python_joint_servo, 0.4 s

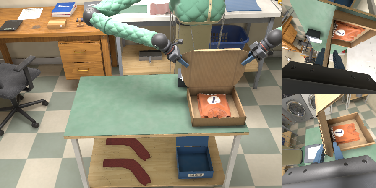R joints 61 62 -74 122 -77 51 -43, 629 -150 242, 0 72 -70, 100 0 0, 27. L joints 64 64 -77 121 -74 50 -46, 629 170 243, 0 -72 -69, 100 0 0, 27. Torso joints 790. Base. Camera 2058 -354 1165, -78 -3 -62, -1 100 -4
right.servo_j([1.070, 1.082, -1.289, 2.125, -1.349, 0.894, -0.743])
right.gripper.move(0.027)
left.servo_j([1.120, 1.122, -1.348, 2.120, -1.292, 0.874, -0.801])
left.gripper.move(0.027)
torso.move(0.790)
base.move(0.000, 0.000, 0.000)

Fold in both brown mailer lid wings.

right.servo_j([1.072, 1.082, -1.289, 2.126, -1.354, 0.896, -0.739])
right.gripper.move(0.013)
left.servo_j([1.120, 1.121, -1.348, 2.119, -1.291, 0.875, -0.801])
left.gripper.move(0.013)
